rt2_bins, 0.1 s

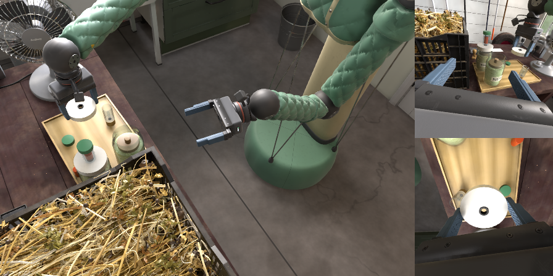R 1041 3 937, 0 0 -100, 96 28 0, 87. L 775 248 999, 98 -13 -14, -15 -98 -12, 110. Base. Camera 1039 751 1771, -30 -48 -82, -90 44 6

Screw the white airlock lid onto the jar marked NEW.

0 119 141 136 128 129 141 83 138 116 119 125 130 130 0 128 128 128
